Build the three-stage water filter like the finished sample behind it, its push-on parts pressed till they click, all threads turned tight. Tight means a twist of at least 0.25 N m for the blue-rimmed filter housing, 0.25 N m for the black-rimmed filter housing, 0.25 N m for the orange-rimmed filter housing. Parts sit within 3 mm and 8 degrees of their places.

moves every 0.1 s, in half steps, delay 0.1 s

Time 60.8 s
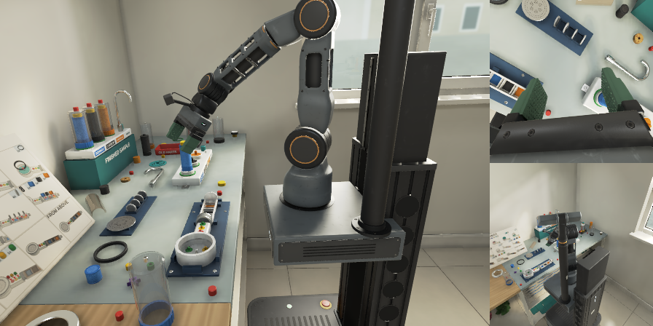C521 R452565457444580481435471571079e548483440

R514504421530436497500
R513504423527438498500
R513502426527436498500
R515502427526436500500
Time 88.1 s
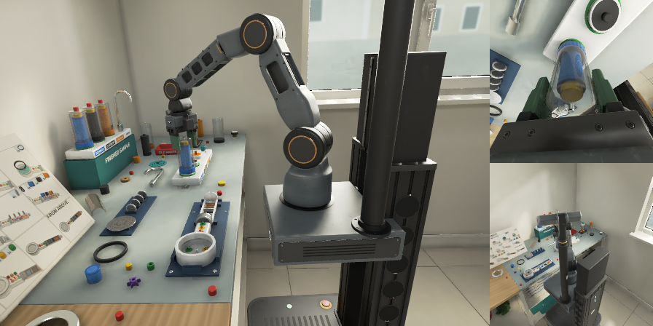C521 R449577493500600500570500572056e516490457

R500500500500614500500
R500500500500614500500
R500500500500616500500
R500500500500618500500
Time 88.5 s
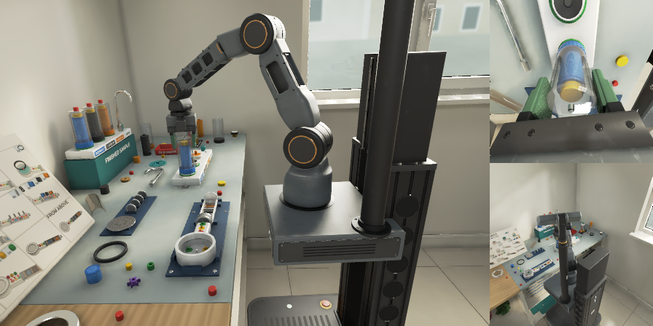C521 R449577493500600500600500500056e516490457

R500500500500616500500
R500500500500616500500
R500500500500616500500
R500500500498614499500
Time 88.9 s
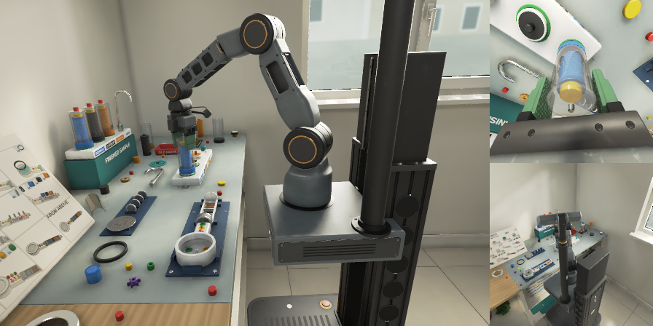C521 R449577493500600500567500426056e516490457

R500500500498616499500
R500500500499616502500
R500500500499616502500
R500500500497616501500
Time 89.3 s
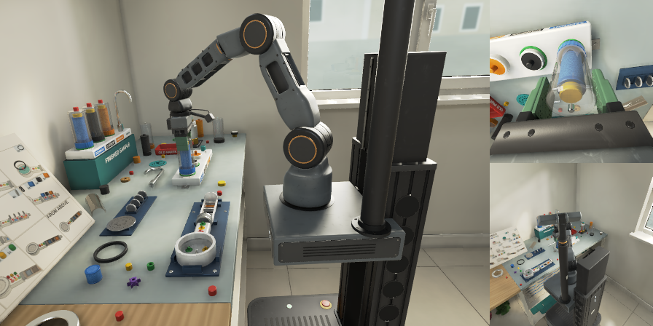C521 R449577493500600500491500400056e516490457

R500500500497616501500
R500500500499616502500
R500500500499616502500
R500500500499616502500
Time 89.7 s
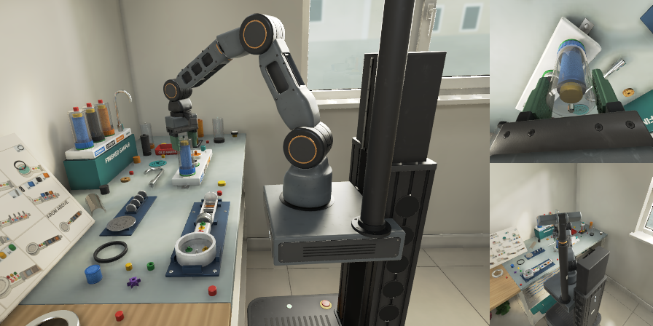C521 R449577493501600501421501439056e516490457

R500500500499616502500
R500500500499616502500
R500500500499616502500
R500500500499616502500
